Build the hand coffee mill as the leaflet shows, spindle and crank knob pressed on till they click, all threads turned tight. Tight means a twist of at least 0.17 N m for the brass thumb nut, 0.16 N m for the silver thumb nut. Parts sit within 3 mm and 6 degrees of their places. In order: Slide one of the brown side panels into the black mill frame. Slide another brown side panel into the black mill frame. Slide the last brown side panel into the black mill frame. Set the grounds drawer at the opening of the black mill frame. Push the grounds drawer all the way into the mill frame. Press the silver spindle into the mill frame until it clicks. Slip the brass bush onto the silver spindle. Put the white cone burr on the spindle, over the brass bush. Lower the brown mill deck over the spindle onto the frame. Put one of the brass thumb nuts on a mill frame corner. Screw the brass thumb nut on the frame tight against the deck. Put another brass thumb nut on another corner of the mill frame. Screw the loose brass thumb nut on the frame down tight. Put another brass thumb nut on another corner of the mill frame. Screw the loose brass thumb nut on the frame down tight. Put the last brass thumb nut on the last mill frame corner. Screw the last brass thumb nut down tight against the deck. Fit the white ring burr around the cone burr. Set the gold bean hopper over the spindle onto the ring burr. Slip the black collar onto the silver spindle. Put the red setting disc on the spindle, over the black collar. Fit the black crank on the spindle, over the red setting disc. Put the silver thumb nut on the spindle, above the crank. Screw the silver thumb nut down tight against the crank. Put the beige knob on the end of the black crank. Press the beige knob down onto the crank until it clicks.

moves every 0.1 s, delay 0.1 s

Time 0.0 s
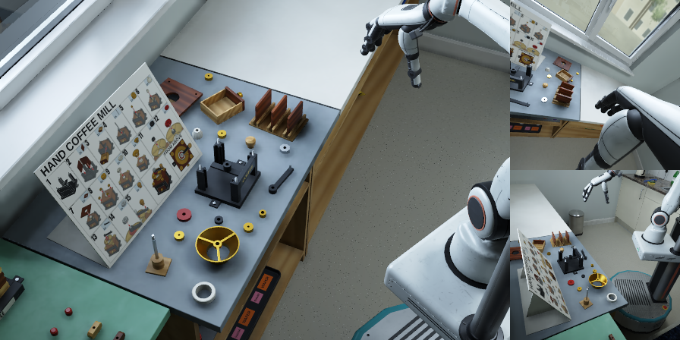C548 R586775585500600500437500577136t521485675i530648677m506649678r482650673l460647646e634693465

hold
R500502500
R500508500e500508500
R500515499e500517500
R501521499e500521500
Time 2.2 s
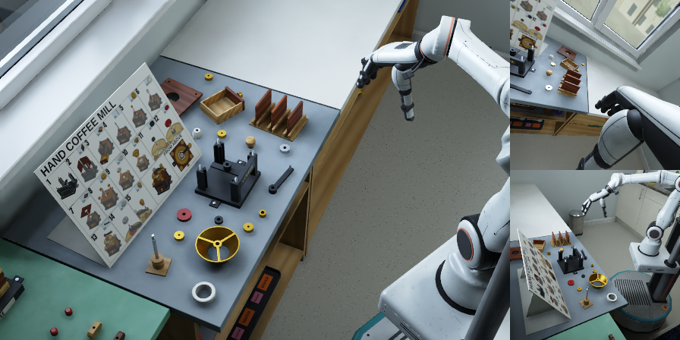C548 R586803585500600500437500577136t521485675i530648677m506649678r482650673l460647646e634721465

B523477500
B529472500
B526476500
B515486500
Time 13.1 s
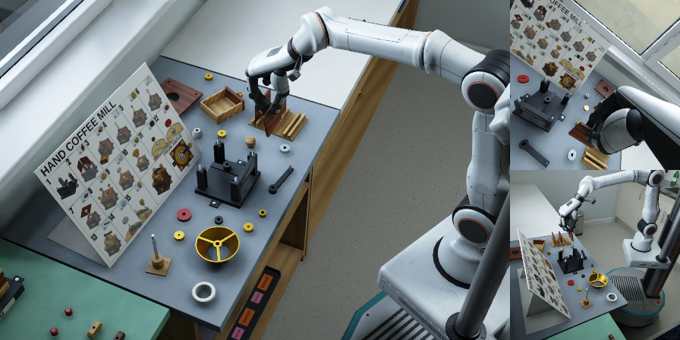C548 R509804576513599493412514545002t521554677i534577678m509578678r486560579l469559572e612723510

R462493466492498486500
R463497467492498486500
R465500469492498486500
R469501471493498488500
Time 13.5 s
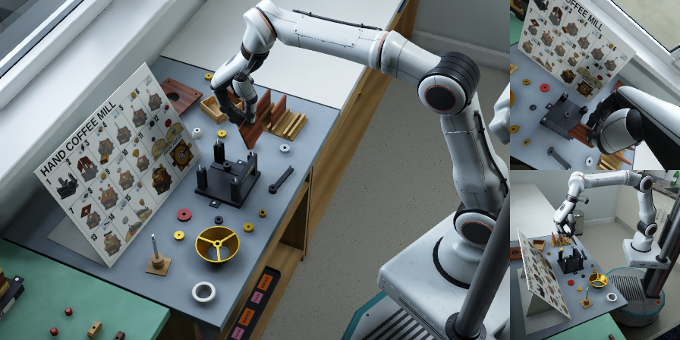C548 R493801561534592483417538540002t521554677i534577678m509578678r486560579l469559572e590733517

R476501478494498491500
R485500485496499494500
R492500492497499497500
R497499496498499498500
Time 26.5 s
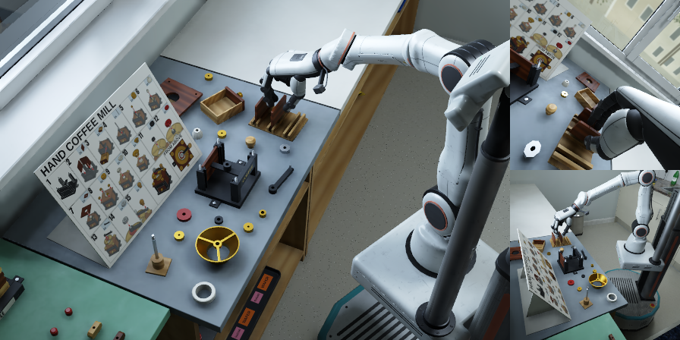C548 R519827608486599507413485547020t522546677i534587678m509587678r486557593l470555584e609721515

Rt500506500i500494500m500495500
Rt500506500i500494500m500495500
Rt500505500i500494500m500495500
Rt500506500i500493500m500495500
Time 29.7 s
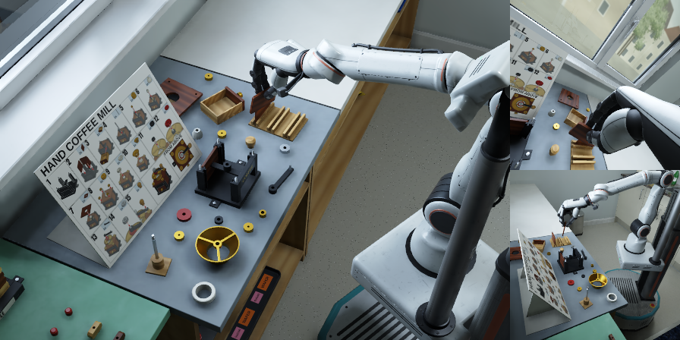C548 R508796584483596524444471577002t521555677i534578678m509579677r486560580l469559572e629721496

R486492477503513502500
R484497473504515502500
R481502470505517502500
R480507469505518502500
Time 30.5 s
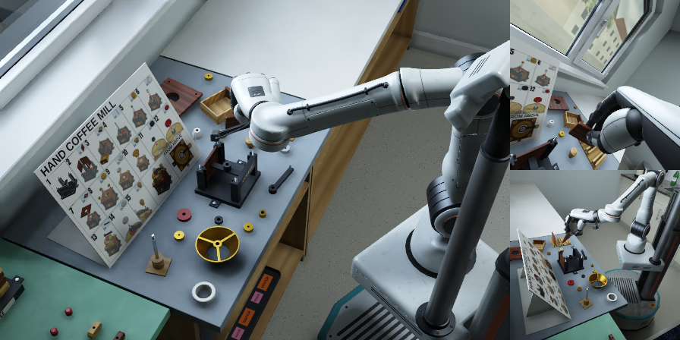C548 R493797559493589545489455589002t521555677i534578678m509579677r486560580l469559572e604720503

R481510469504518499500
R480511469504519498500
R480511470504518498500
R481511470504518498500
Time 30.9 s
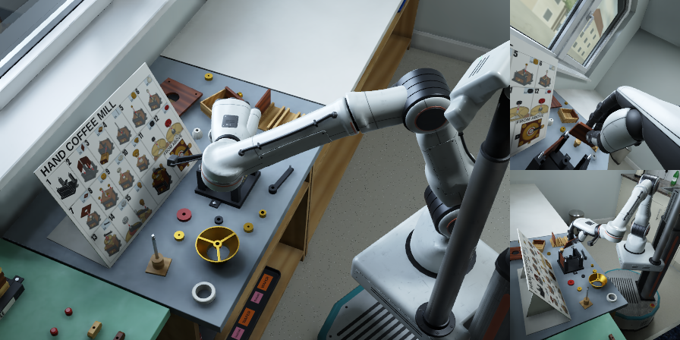C548 R485800546507585552513448584002t522555677i534578678m509579677r485561579l469559572e578728497

R482510471504518497500
R483510474504516497500
R487511480503512498500
R492513487501508498500
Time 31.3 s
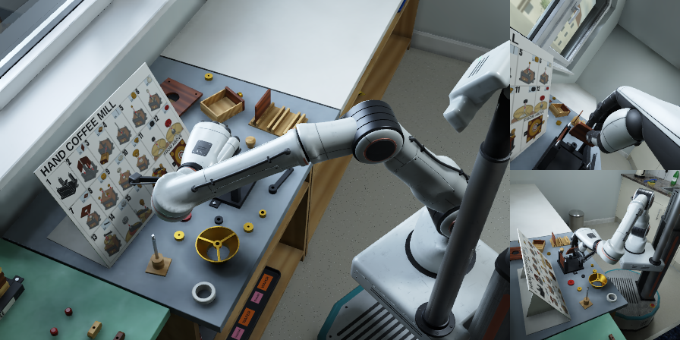C548 R478803534520581555531442575002t522555677i534578678m509579677r485561579l469559572e558743491

R497513494500504498500
R500510499499502499500
R501505501
hold
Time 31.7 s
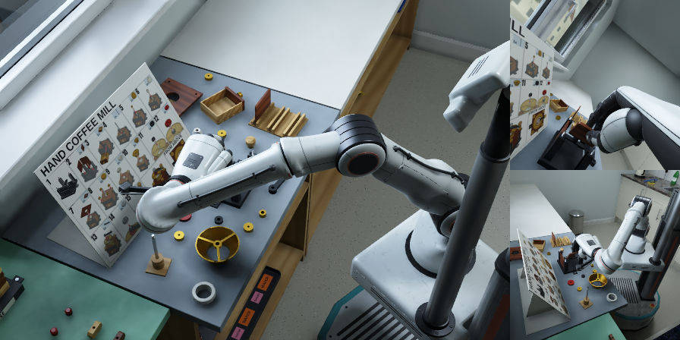C548 R477807533524581554533441574002t522555677i534578678m509579677r485561579l469559572e553747490

hold
hold
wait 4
R501505496504500499500
R499510492508501499500
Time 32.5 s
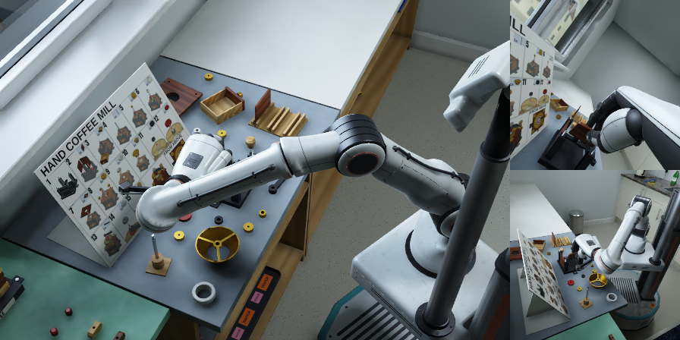C548 R477807533524581554533441574002t522555677i534578678m509579677r485561579l469559572e553748490

R498510492
R499506495
R500502497
R501501498497500501500
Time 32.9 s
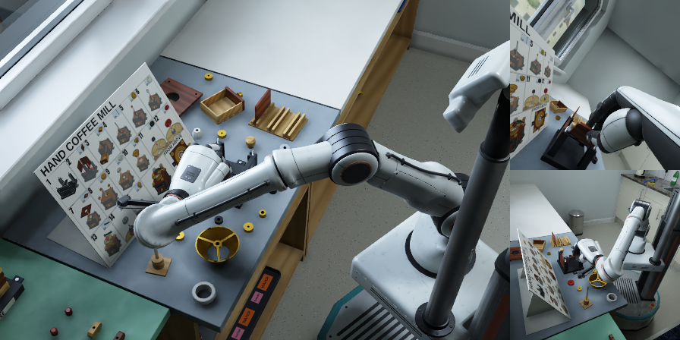C548 R476811530525577559533436569002t522555677i534578678m509579677r485561579l469559572e550752488

R503497503492500503500
R505494509487500506500
R506493511484500508500
R507493512483500508500
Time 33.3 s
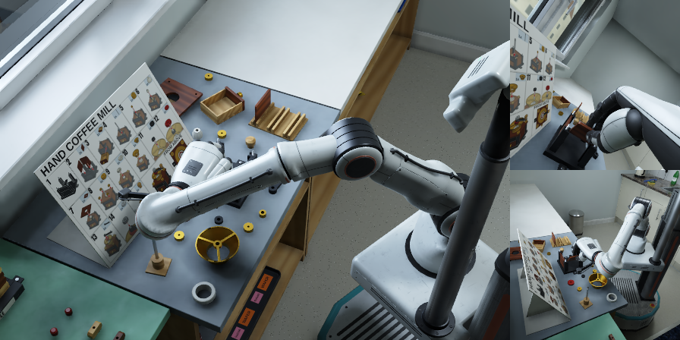C548 R476811531520585548537448577002t522555677i534578678m509579677r485561579l469559572e555745492

R507495512483500508500
R507496512483500509500
R507498512484500508500
R507500512485499507500
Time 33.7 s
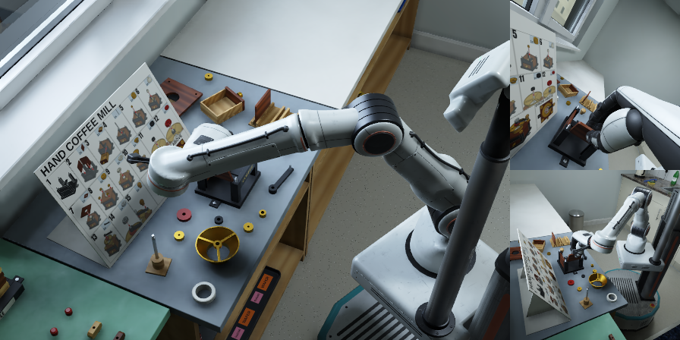C548 R478810535510597524541474587002t522555677i534578678m509579677r485561579l469559572e565736499

R506502510488499506500
R505504507491500505500
R503503504
R502500502498500501500
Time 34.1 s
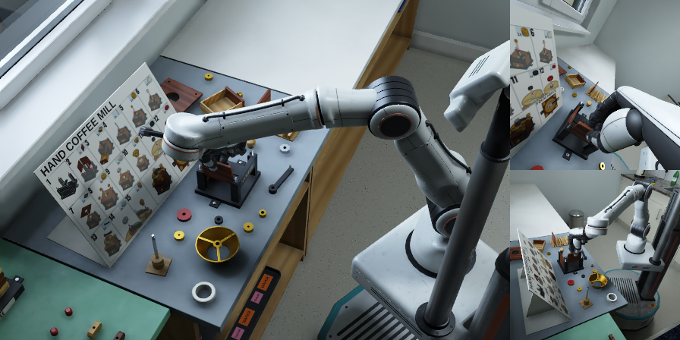C548 R480812538502600508542492590002t522555677i534578678m509579677r485561579l469559572e571732502

hold
hold
hold
R501506500
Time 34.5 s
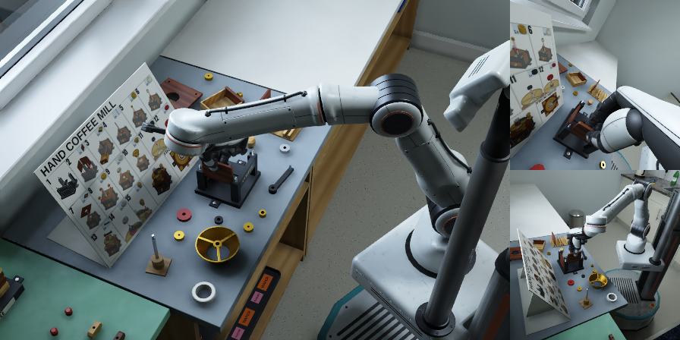C548 R480812538502600507542493590002t522555677i534578678m509579677r485561579l469559572e571732503

R501513500
R501519500
R502522499
R501520499
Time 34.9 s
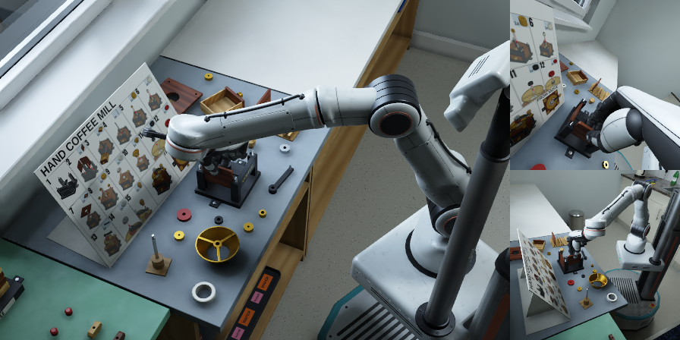C548 R480818539502600507542493590002t522556677i534579678m509579677r485561579l469559572e570733503

R501516499
R501512499
R501508499t501509497i498493498m499495499
R501503499t500503499i499498499m500498499
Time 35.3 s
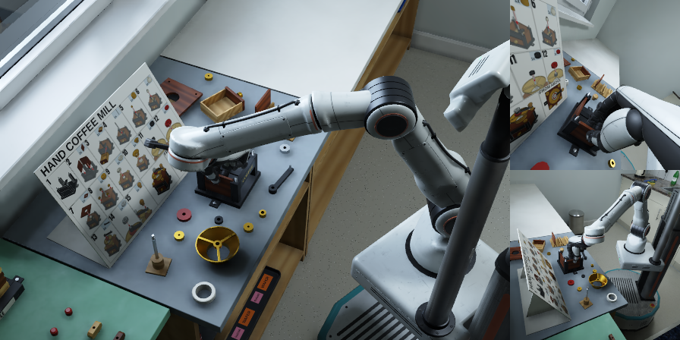C548 R480825539502600507542493590002t522556677i534579678m509580678r485561579l469559572e568734503

R501501499t500499500i500501500m500501500
Rt500499500i500501500
Rt500498500i500502500m500502500
Rt500497500i500502500m500502500
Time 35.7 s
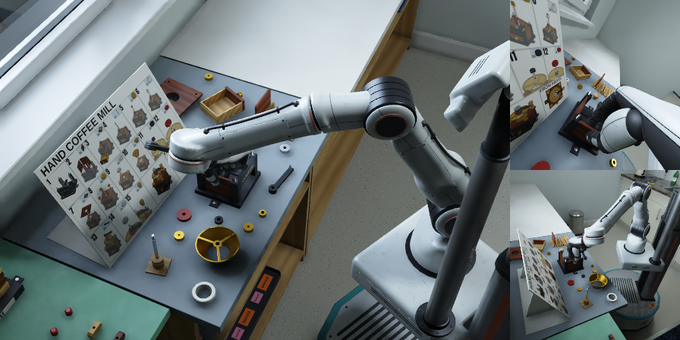C548 R480826539502600507542493590005t522555677i534581679m509582678r485561579l469559572e568734503

Rt500493500i500505500m500505500r500499502l500499502
Rt500492500i500506500m500507500r501496504
Rm500505500r500498509l501497507
Ri500501500m500501500r500499506l501498504
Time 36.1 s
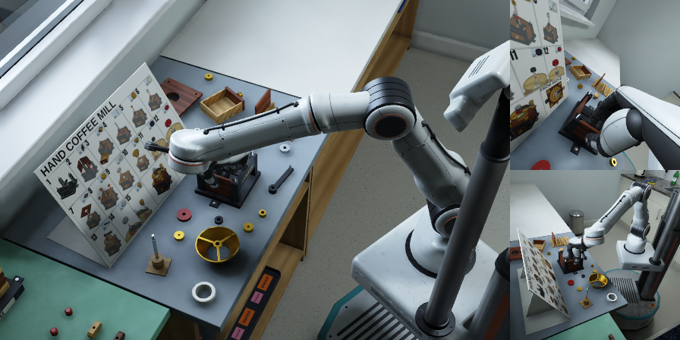C548 R480826538502600507542493590019t521547677i534587679m509588678r486558582l468558574e568734502

Ri500500499r500500504l501498507
Rr500500503l501499506
Rm500499500r500500503
Rr500500503
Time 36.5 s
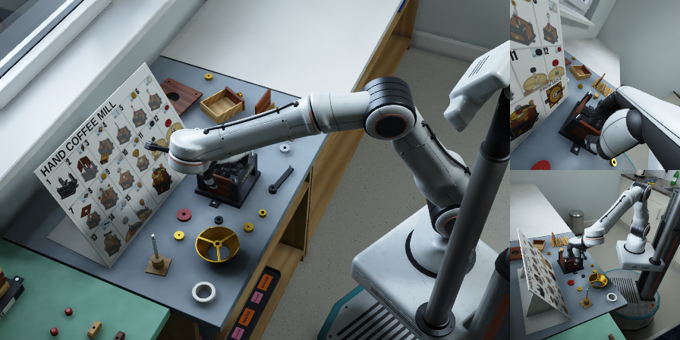C548 R480826538502600507542493590021t521546677i534587678m509588678r486557589l469555583e568734503

Rr500500503l501500501
R501498500r500500503
R501492500
R502485500t500499500i500501500m500501500
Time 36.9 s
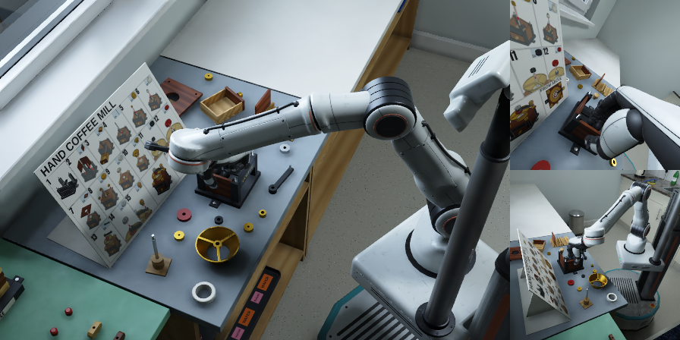C548 R480825538502600507542493590020t521546677i534588678m509587678r486557593l470555584e569733503

R503481504500498500500
R505481509501495500500t500499500
R508484517501490500500
R511488523501486500500
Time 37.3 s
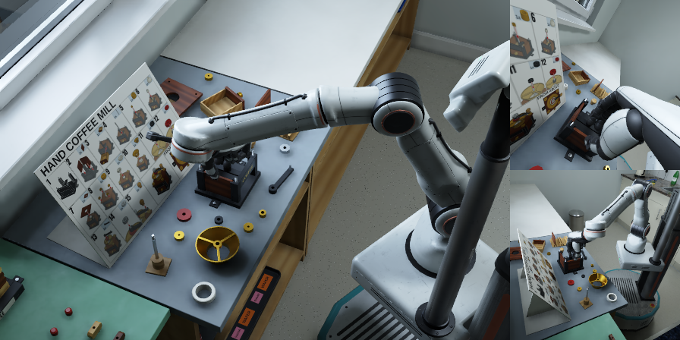C548 R482817543501600508534492594022t521545677i534588678m509588678r486557594l470555584e574730503

R513489529501483500500
R514489532501482500500
R514489533502481500500
R514491532502481500500
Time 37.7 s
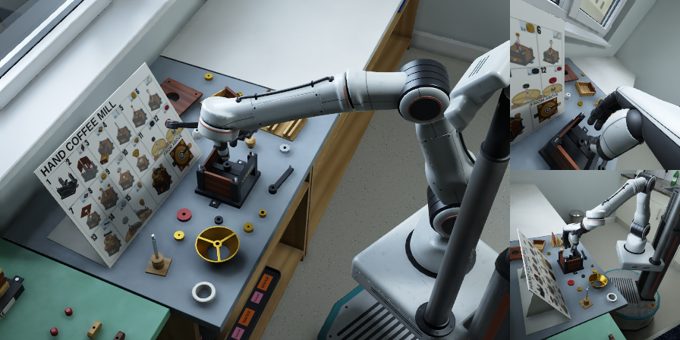C548 R487813556500600508508492599022t521545677i534588678m509588678r486557594l470555584e588724506

R515493533502481500500
R515494533502481501500
R515496533502481501500
R515498533502481501500
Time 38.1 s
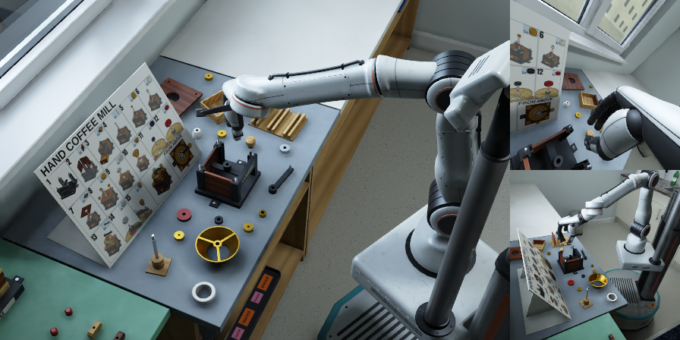C548 R492811571498600510478490597022t521545677i534588678m509588678r486557594l470555584e601721507

R515499534502481501500
R515499534502481501500
R515499533502481501500
R515499532502482501500
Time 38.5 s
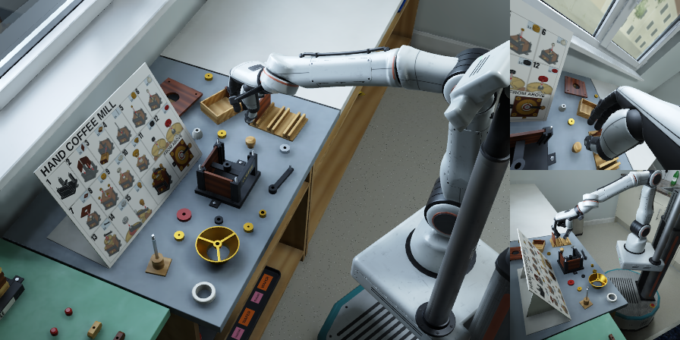C548 R498811585495599510451489586022t521545677i534588678m509588678r486557594l470555584e609720507

R513498528502484502500
R510498524501487502500
R510498522501488501500
R509499521501489501500
